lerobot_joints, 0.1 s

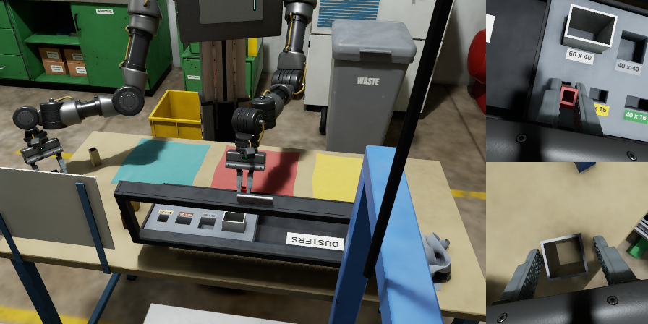R joints 26 13 82 79 -4 -104 -106, 359 -637 49, 36 21 -91, 50 -87 0, 63. L joints 33 -12 -34 67 -9 -76 26, 618 -60 104, 40 -15 -91, -35 -94 0, 15. Torso joints 936. Base. Camera 1502 -243 884, -79 16 -60, 20 98 0
{"right_j1.pos": 26.1, "right_j2.pos": 12.6, "right_j3.pos": 82.3, "right_j4.pos": 79.3, "right_j5.pos": -4.0, "right_j6.pos": -104.2, "right_j7.pos": -105.7, "right_grip.pos": 57, "left_j1.pos": 33.0, "left_j2.pos": -12.4, "left_j3.pos": -34.2, "left_j4.pos": 66.6, "left_j5.pos": -8.7, "left_j6.pos": -76.2, "left_j7.pos": 25.8, "left_grip.pos": 14, "t1.pos": 936.0, "forward.pos": 0.0, "left.pos": 0.0, "turn_left.pos": 0.0}

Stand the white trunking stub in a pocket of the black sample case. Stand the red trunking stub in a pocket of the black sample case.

{"right_j1.pos": 26.1, "right_j2.pos": 12.6, "right_j3.pos": 82.3, "right_j4.pos": 79.4, "right_j5.pos": -4.0, "right_j6.pos": -104.2, "right_j7.pos": -105.7, "right_grip.pos": 57, "left_j1.pos": 33.0, "left_j2.pos": -12.4, "left_j3.pos": -34.3, "left_j4.pos": 66.3, "left_j5.pos": -8.7, "left_j6.pos": -75.8, "left_j7.pos": 25.8, "left_grip.pos": 11, "t1.pos": 936.0, "forward.pos": 0.0, "left.pos": 0.0, "turn_left.pos": 0.0}
